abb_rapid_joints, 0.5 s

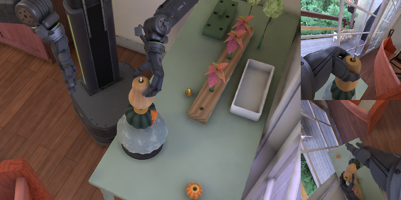R joints 96 74 -80 108 -91 68 -21, 560 -300 489, 67 65 -35, 0 -48 -88, 41, tips 58 74 73, 29 123 78, 5 132 82, -19 125 78, -41 104 69. L joints 74 11 -86 83 32 -39 117, 599 -166 353, 6 -80 -59, -100 -9 1, 49, tips 13 -10 104, 17 -70 105, 3 -73 105, -11 -73 102, -23 -67 92. Torso joints 808. Base. Camera 1139 -499 1179, -47 33 -82, 56 83 0
T_ROB_R: MoveAbsJ [95.5,74.2,-80.5,108.5,-91.3,68.2,-21.0], vmax, fine, tool0;
T_ROB_R: g_MoveTo 40.9;
T_ROB_R: Set_thumb [57.7,74.0,72.6];
T_ROB_R: Set_index [28.8,122.9,78.1];
T_ROB_R: Set_middle [4.8,132.0,81.9];
T_ROB_R: Set_ring [-19.0,124.7,78.0];
T_ROB_R: Set_little [-41.3,104.1,68.8];
T_ROB_L: MoveAbsJ [73.8,11.3,-85.8,82.5,31.8,-38.6,116.8], vmax, fine, tool0;
T_ROB_L: g_MoveTo 48.7;
T_ROB_L: Set_thumb [12.6,-9.8,104.4];
T_ROB_L: Set_index [17.2,-69.6,105.1];
T_ROB_L: Set_middle [3.0,-72.6,105.4];
T_ROB_L: Set_ring [-11.0,-73.0,102.1];
T_ROB_L: Set_little [-23.0,-66.8,91.9];
Set_torso [808.0];
Set_base [0.0,0.0,0.0];

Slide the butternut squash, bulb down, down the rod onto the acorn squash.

T_ROB_R: Set_thumb [57.0,74.3,72.3];
T_ROB_R: Set_index [28.5,122.3,78.6];
T_ROB_R: Set_middle [4.4,131.9,81.8];
T_ROB_R: Set_ring [-19.1,124.1,78.6];
T_ROB_R: Set_little [-41.3,103.6,69.4];
T_ROB_L: MoveAbsJ [69.7,10.7,-85.8,80.1,27.8,-36.3,117.0], vmax, fine, tool0;
T_ROB_L: g_MoveTo 33.8;
T_ROB_L: Set_thumb [13.8,-37.6,98.2];
T_ROB_L: Set_index [17.0,-54.2,103.1];
T_ROB_L: Set_middle [3.4,-63.0,104.1];
T_ROB_L: Set_ring [-10.5,-68.1,101.9];
T_ROB_L: Set_little [-22.9,-66.5,92.0];
